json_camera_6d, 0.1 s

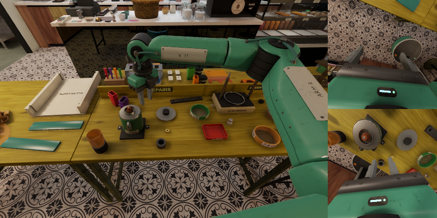R -74 -41 583, -1 72 69, 65 -52 55, 34. L -616 120 312, 0 72 70, 99 -12 12, 110. Base. Head -10 44. Camera 579, 0 -72 -70
{"right": {"position": [-0.074, -0.041, 0.583], "rotation": [-0.758, -0.456, 0.466, 0.652, -0.519, 0.553], "gripper": 0.034}, "left": {"position": [-0.616, 0.120, 0.312], "rotation": [-0.172, -0.685, 0.708, 0.985, -0.119, 0.123], "gripper": 0.110}, "base": [0.000, 0.000, 0.000], "head": [-0.173, 0.768]}

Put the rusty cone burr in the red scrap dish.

{"right": {"position": [-0.121, -0.043, 0.590], "rotation": [-0.758, -0.459, 0.464, 0.652, -0.520, 0.552], "gripper": 0.034}, "left": {"position": [-0.617, 0.120, 0.312], "rotation": [-0.172, -0.686, 0.707, 0.985, -0.119, 0.124], "gripper": 0.110}, "base": [0.000, 0.000, 0.000], "head": [-0.171, 0.768]}
